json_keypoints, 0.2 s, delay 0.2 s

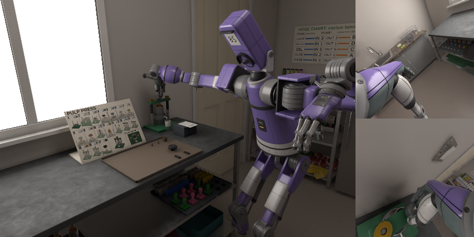R 246 -788 232, 1 0 -100, -68 -74 -1, 34, tips 15 21 125, 24 71 125, 6 70 125, -10 41 60. L 329 452 321, 0 0 -100, -100 -9 0, 96, tips 15 12 123, 21 -106 124, 4 -106 125, -13 -107 122. Base. Camera 980 881 611, -45 -85 -29, -88 47 -3
{"right": {"points": [245.3, -788.3, 351.5, 264.8, -768.6, 231.7, 228.1, -808.4, 231.4], "thumb": [14.5, 21.3, 124.5], "index": [24.5, 70.7, 125.2], "middle": [6.0, 70.1, 125.1], "ring": [-9.8, 40.6, 60.2]}, "left": {"points": [329.2, 452.5, 440.7, 271.2, 447.4, 320.8, 386.8, 457.4, 320.6], "thumb": [15.1, 12.0, 123.1], "index": [21.1, -105.7, 124.2], "middle": [4.0, -106.2, 125.3], "ring": [-12.5, -106.9, 121.5]}, "base": [0.0, 0.0, 0.000]}

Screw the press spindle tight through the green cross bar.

{"right": {"points": [250.0, -786.8, 353.5, 264.8, -765.3, 233.5, 236.2, -809.0, 233.5], "thumb": [15.0, 23.1, 124.5], "index": [24.4, 70.9, 125.1], "middle": [6.0, 70.4, 124.4], "ring": [-9.8, 40.6, 59.8]}, "left": {"points": [329.0, 452.6, 441.5, 271.1, 447.4, 321.5, 386.7, 457.4, 321.4]}, "base": [0.0, -0.1, 0.000]}
